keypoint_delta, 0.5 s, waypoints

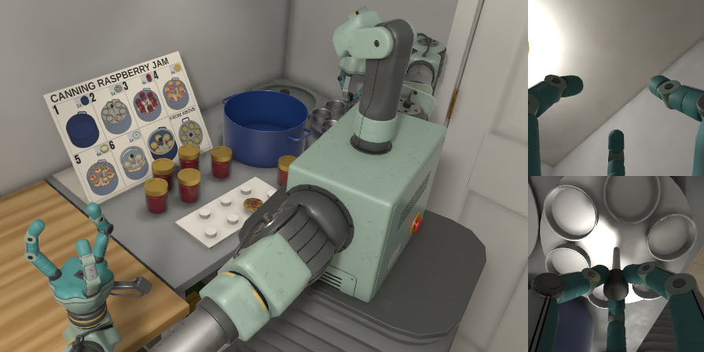R 313 799 1560, 0 100 0, 54 0 -84, 17, tips 0 -16 146, 14 8 146, -16 10 146. L -238 531 590, 0 -100 0, 44 0 90, 72, tips 0 43 147, 38 -22 147, -39 -22 147. Base. Camera 926, 3 58 81, 100 -6 0

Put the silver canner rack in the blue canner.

R485392494509500487493500512t500519490i476487483m525484483 L500500499502500504498501496t500499500i500500500m501500500 B500500500
